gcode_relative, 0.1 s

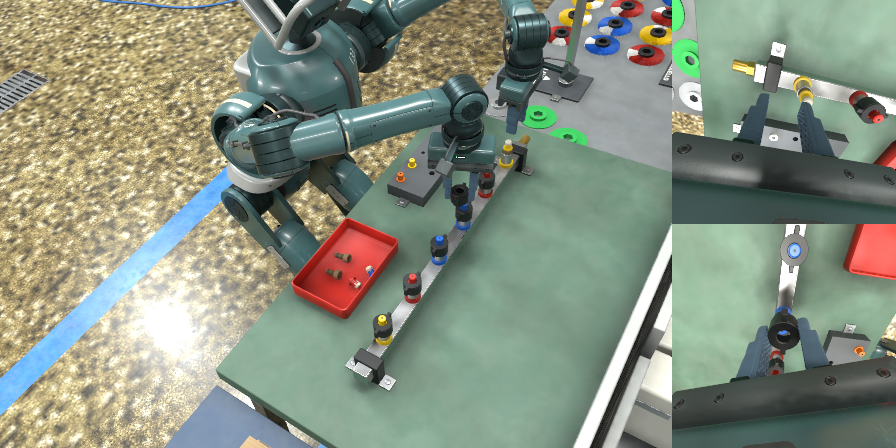R 486 -141 167, 1 0 -100, -93 -36 -1, 31. L 485 113 144, 0 1 -100, 2 -100 -1, 34. Base. Camera 820 -873 986, -44 50 -74, 82 56 -11

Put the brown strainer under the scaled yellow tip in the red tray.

T1 G91 G1 X-0.2 Y-22.9 Z-0.7 A0.0 B0.1 C-0.4 S0.5
T2 G91 G1 X0.8 Y-6.5 Z-0.9
